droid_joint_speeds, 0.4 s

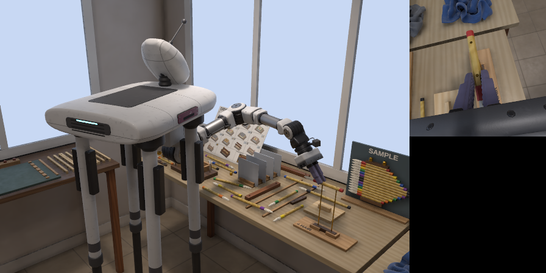R joints 21 107 85 102 84 53 -18, 324 -609 1007, -22 -61 -76, -94 34 0, 13. Torso joints 573. Base. Camera -1072 -856 1665, 83 45 -33, 48 -88 -1

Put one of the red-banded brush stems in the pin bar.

[0.01, -0.15, 0.24, 0.09, 0.28, -0.20, -0.12, 1.00, 0.000, 0.000, 0.000, 0.000]
